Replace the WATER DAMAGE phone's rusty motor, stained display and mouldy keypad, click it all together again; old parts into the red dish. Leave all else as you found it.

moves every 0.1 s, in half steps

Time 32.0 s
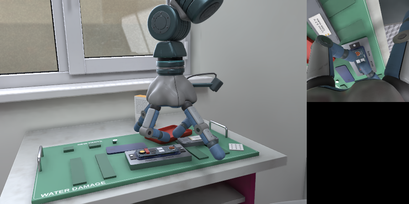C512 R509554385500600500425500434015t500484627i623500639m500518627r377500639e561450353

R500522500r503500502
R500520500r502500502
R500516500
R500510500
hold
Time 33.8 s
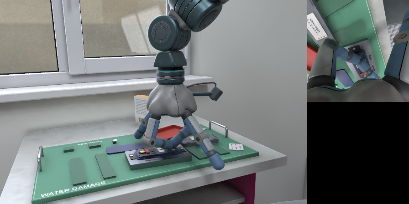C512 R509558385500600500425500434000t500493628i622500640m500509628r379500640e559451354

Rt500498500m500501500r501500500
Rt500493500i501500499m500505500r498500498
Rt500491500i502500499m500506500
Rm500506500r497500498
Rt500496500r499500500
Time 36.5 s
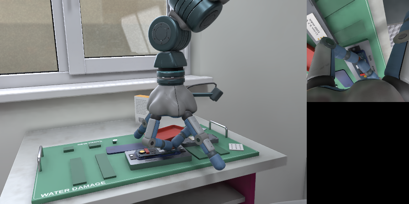C512 R509558385500600500425500434004t500489628i624500638m500512628r376500638e559451354

Rt500501499m500499499
Ri499500501r501500501
Rm500499497r502500502
Ri498500502
hold
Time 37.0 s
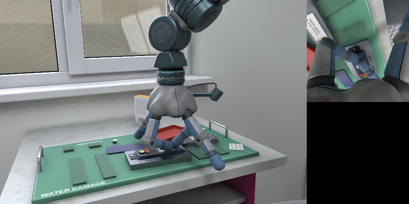C512 R509558385500600500425500434004t500489628i623500639m500512628r377500639e559451354

hold
R500490500
R500478500
R500468500
R500466504
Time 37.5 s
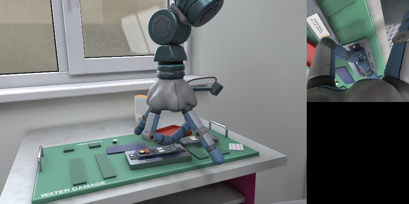C512 R509554385500600500425500434004t500489628i622500640m500512628r378500640e561450353

R502478527498500499500
R504496552
R504512571496500498500
R505522580
R504526582499500497500
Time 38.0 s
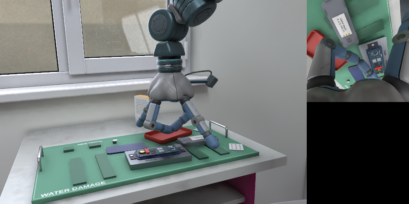C512 R510554399501600497425499434004t500489628i622500640m500512628r378500640e557453361

R504528576499500497500e477534549
R503530558
R502530540
R500524520
R499518506
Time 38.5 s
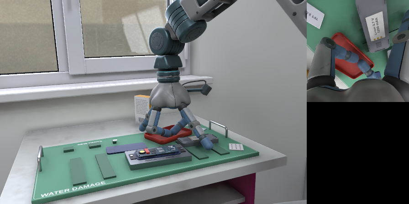C512 R510561413502600496425499434004t500489628i622500640m500512628r378500640e552460370

hold
hold
R501502498
hold
hold
Rm500499500
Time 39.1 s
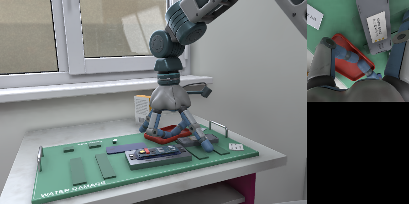C512 R511562413502600497425499434004t500489628i623500640m500512628r377500639e552460371

Rt500499500m500501500
Rt500496500m500504500
Rt500495500m500505500
Rm500504500
hold
Rt500499500
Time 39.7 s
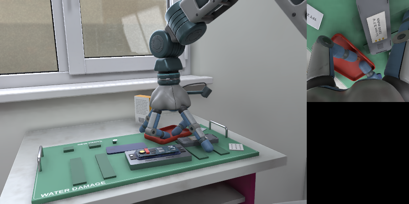C512 R511562413502600497425499434014t500484628i623500640m500517628r377500639e552460371

hold
hold
R500490500
R500478500
R500468500i501500499
R496466500r499500499
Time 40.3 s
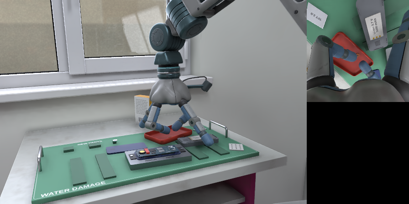C512 R511557413502600497425499434014t500484628i623500640m500517628r378500640e553459369

R475472498500492500500m500500499
R452484495500484500500i501500499
R431494492500478500500r499500499
R421500490500476500500
R417502490500474500500
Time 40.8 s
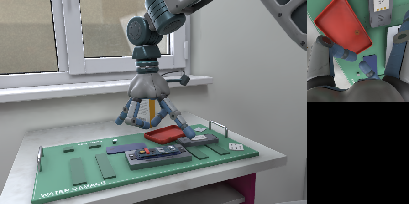C512 R495554411502600497437499422014t500484628i624500639m500517627r376500639e545460370

R417502490500474500500
R421504492500474500500
R427508493500476500500
R440512494502480501500
R454514495502486501500
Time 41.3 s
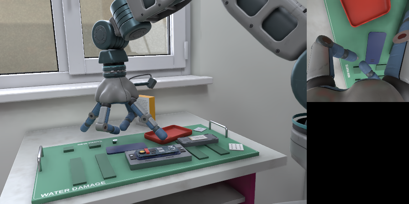C512 R476557409503600498456499410014t500484628i624500639m500517627r376500638e530466372

R473514497502492501500
R489514500500496500500
R497508501
hold
hold
hold
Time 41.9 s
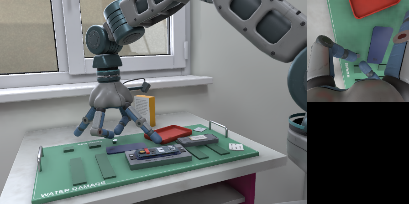C512 R473559409503600498458499409014t500484628i624500639m500517627r376500638e526468372

R503508499
R501516498
R500516500
R500510500
hold
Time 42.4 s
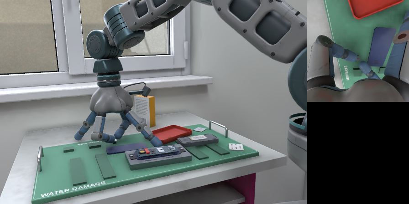C512 R473562409503600498458499409014t500484628i624500639m500517627r376500638e526469373

hold
Rt500505500m500495500
hold
Rt500505500m500495500
Rt500505500m500495500
